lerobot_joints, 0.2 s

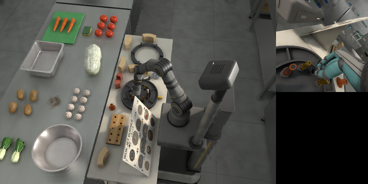R joints 39 36 -1 107 32 66 -149, 353 -150 73, 0 0 -100, 4 100 0, 9, tips 13 26 105, 17 47 106, 4 49 105. Torso joints 574. Base. Camera 181 781 1560, 10 -55 -83, -99 -16 -1
{"j1.pos": 39.1, "j2.pos": 35.7, "j3.pos": -1.3, "j4.pos": 106.9, "j5.pos": 32.0, "j6.pos": 66.1, "j7.pos": -149.0, "grip.pos": 11, "thumb_x.pos": 12.8, "thumb_y.pos": 26.1, "thumb_z.pos": 104.8, "index_x.pos": 17.4, "index_y.pos": 47.2, "index_z.pos": 106.0, "middle_x.pos": 3.6, "middle_y.pos": 48.7, "middle_z.pos": 104.8, "t1.pos": 573.7, "forward.pos": 0.0, "left.pos": 0.0, "turn_left.pos": 0.0}

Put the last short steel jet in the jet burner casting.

{"j1.pos": 39.2, "j2.pos": 35.4, "j3.pos": -1.3, "j4.pos": 107.5, "j5.pos": 32.0, "j6.pos": 65.8, "j7.pos": -149.3, "grip.pos": 0, "thumb_x.pos": 14.6, "thumb_y.pos": 35.2, "thumb_z.pos": 102.6, "index_x.pos": 16.9, "index_y.pos": 39.5, "index_z.pos": 103.2, "middle_x.pos": 3.8, "middle_y.pos": 47.8, "middle_z.pos": 104.8, "t1.pos": 573.7, "forward.pos": 0.1, "left.pos": -0.2, "turn_left.pos": 0.0}
